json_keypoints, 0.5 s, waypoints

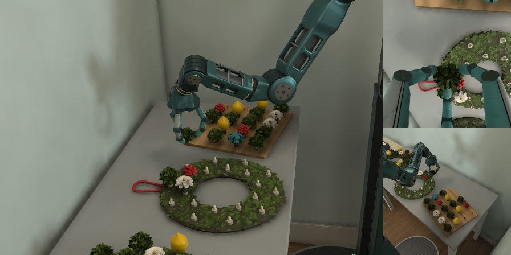R 536 101 984, 0 0 -100, -68 73 0, 49, tips 0 -32 152, 29 17 152, -29 17 152. Base. Camera 331 1445 1695, 12 -88 -45, -99 -10 -7
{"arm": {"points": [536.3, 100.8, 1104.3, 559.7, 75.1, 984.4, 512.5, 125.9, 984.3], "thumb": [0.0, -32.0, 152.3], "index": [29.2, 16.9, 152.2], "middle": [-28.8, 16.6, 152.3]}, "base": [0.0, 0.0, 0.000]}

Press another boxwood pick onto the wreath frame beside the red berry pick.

{"arm": {"points": [539.3, 124.9, 1104.4, 557.5, 105.1, 984.2, 520.9, 146.1, 984.5], "thumb": [0.0, -6.1, 140.9], "index": [-3.2, -1.8, 134.6], "middle": [3.6, -2.0, 134.6]}, "base": [-0.1, 0.0, 0.000]}
